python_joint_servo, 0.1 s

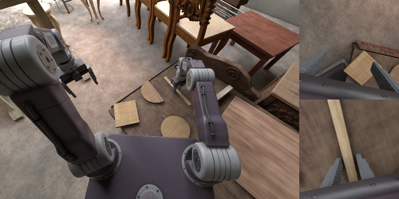R joints -2 76 50 0 53 -33, 569 -165 385, 0 0 -100, 58 -81 0, 35. L joints 27 18 102 0 60 18, 374 350 639, 0 0 -100, 71 -70 0, 110. Torso joints 268. Camera 10 4 1165, 51 3 -86, 5 -100 0
right.servo_j([-0.042, 1.334, 0.874, 0.002, 0.931, -0.580])
right.gripper.move(0.035)
left.servo_j([0.479, 0.306, 1.788, -0.001, 1.046, 0.310])
left.gripper.move(0.110)
torso.move(0.268)

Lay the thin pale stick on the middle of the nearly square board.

right.servo_j([-0.042, 1.335, 0.869, 0.001, 0.936, -0.579])
right.gripper.move(0.000)
